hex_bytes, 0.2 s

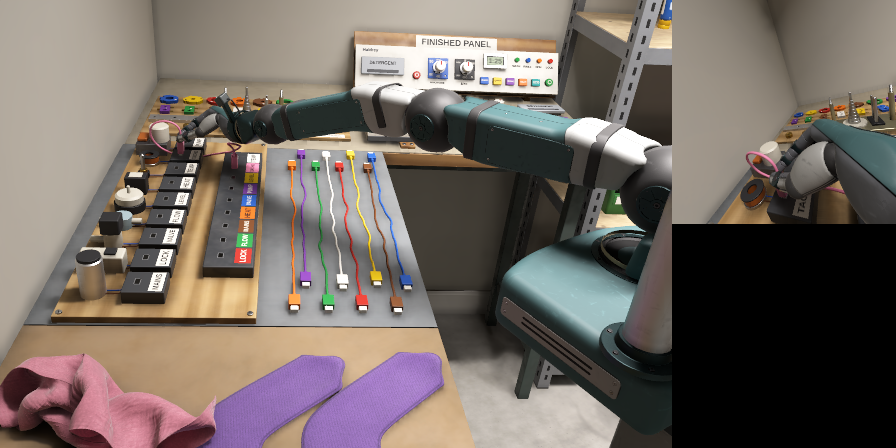R -286 532 1278, -87 48 -2, -7 -8 99, 0, tips 16 38 124, 16 54 125, 6 43 73. Base. Camera 608, 3 49 87, 100 -6 0

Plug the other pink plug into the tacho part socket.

800800800800800800FFF8047E680A8048118098018017D8800800800
